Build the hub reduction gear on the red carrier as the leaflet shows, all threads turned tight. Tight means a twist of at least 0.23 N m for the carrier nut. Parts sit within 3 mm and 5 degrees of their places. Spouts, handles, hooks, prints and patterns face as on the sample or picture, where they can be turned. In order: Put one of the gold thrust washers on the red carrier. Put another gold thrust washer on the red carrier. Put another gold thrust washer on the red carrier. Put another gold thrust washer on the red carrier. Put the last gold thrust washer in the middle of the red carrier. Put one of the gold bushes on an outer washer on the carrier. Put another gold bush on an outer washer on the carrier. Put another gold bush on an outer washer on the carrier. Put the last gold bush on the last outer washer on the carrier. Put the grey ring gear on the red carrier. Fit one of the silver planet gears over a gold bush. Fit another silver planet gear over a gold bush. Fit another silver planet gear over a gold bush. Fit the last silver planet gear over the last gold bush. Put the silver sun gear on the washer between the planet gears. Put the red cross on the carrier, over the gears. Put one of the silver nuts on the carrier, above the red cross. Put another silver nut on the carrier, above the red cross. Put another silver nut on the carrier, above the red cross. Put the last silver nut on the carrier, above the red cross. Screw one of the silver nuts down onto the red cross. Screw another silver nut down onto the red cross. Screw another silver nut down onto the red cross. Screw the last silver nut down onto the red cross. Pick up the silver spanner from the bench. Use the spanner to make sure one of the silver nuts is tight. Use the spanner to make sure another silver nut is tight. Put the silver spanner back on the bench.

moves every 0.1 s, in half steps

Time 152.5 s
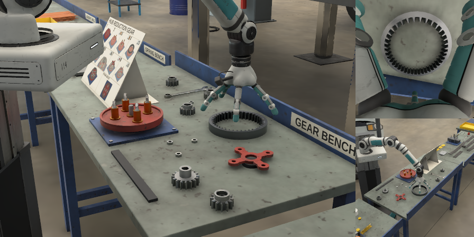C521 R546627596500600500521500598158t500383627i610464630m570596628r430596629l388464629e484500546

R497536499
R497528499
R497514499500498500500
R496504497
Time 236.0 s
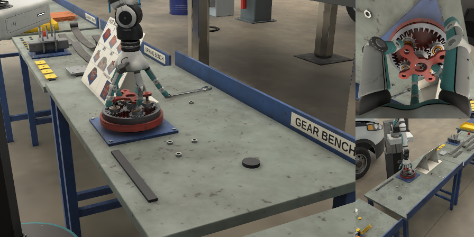C521 R462614596500600500457500590084t500449646i590471645m530541647r472540646l403468642e416460604

R499510498
R497512499
R499512498
R499512498r507480495
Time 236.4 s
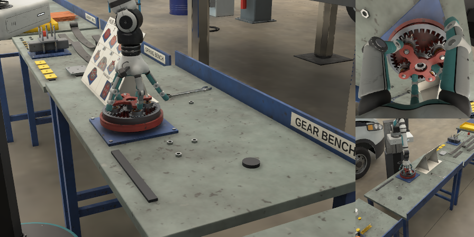C521 R462617596500600500457500590084t500449646i590471645m530541647r472540646l403468642e418463604

R497508499
R497504499
hold
hold
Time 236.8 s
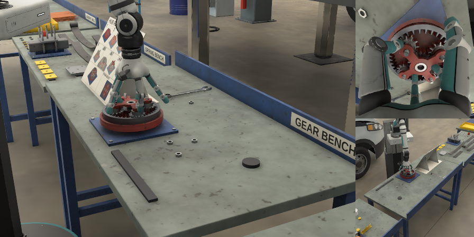C521 R462619596500600500457500590084t500449646i590471645m530541647r472540646l403468642e419464604

hold
R497498499t500513498m496489498r503490498l499500499
Rt500500501m500499500r501500500l499500500
Rt500499500m500501500r500501500
Rm501501500r500501500
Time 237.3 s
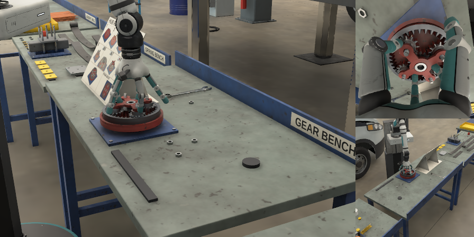C521 R462619596500600500457500590088t500446647i590471645m531542647r471541647l403468642e419464604

Rt500500499r499500500
Ri501500499m501501500r499501500
Rt500497500m503503500r497503500
Rt500497500r497504500
Rm502502500r498502500l501500501
Rt500500499i509497495m500501500r498502500l493498495
